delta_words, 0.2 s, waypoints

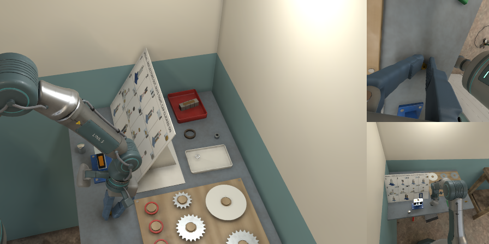R -190 1132 651, -27 94 -20, -92 -31 -23, 12. Base. Camera 1145, 3 73 68, 100 -4 0

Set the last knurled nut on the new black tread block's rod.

R up 5 tipaway 0 close 1 B500500500
